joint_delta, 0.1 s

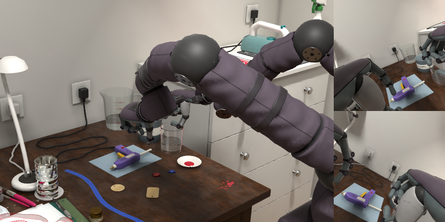R joints -58 70 -50 98 -9 -24 53, 741 54 156, 35 23 -91, 93 5 38, 8, tips 16 25 121, 16 60 123, 7 35 80, -9 32 70, -22 32 62. L joints 34 41 39 96 60 -14 -84, 720 183 161, 31 -29 -90, -95 -6 -31, 37, tips 15 -4 139, 20 -39 133, 4 -72 140, -8 -23 76, -22 -25 70. Torso joints 508. Camera -342 1025 765, 70 -62 -36, -66 -75 3

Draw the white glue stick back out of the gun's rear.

done
